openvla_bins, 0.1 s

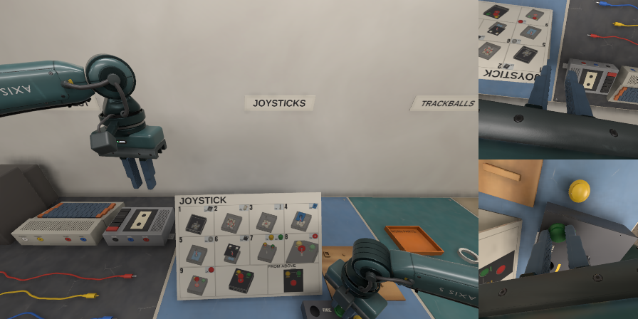R 258 375 478, 0 86 51, 50 44 -74, 20. L -203 48 404, -1 86 51, -100 -5 7, 21. Base. Camera 628, 0 -86 -51

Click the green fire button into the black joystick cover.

128 130 129 127 128 128 38 128 128 128 128 128 128 48 128 128 128
